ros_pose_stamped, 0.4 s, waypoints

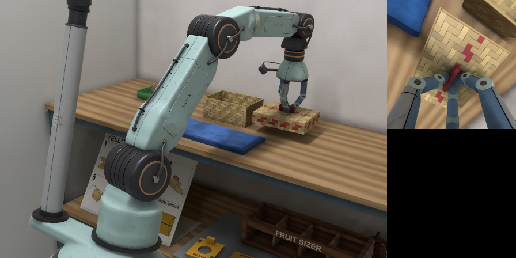R 561 -108 85, 0 0 -100, 100 1 0, 3, tips 0 -13 146, 8 6 144, -4 5 145. Base. Camera -813 -689 536, 78 53 -34, 57 -82 4
pose: {position: {x: 0.5606, y: -0.1078, z: 0.0854}, orientation: {x: 0.705, y: 0.710, z: 0.000, w: 0.003}}
gripper: {position: 0.0034}
thumb: {thumb_x: 0.0000, thumb_y: -0.0129, thumb_z: 0.1462}
index: {index_x: 0.0078, index_y: 0.0057, index_z: 0.1439}
middle: {middle_x: -0.0035, middle_y: 0.0055, middle_z: 0.1452}
base: {forward: 0.0000, left: 0.0000, turn_left: 0.000}

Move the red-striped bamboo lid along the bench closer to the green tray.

pose: {position: {x: 0.4339, y: -0.1041, z: 0.1156}, orientation: {x: 0.710, y: 0.704, z: -0.018, w: 0.010}}
gripper: {position: 0.0000}
thumb: {thumb_x: 0.0000, thumb_y: 0.0024, thumb_z: 0.1380}
index: {index_x: -0.0052, index_y: -0.0030, index_z: 0.1350}
middle: {middle_x: 0.0090, middle_y: -0.0085, middle_z: 0.1347}
base: {forward: 0.0000, left: 0.0002, turn_left: 0.000}
